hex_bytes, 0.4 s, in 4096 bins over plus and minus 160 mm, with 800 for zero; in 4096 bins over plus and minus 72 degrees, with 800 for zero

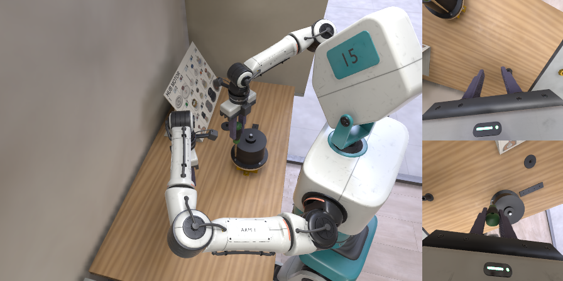R 65 812 746, 0 100 0, 73 0 68, 33. L -102 825 565, 0 100 0, 26 0 -96, 50. Base. Camera 1052, -3 75 66, 100 4 0

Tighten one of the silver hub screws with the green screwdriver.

8168058018008012B1FFE8008008008008008009C8800800800
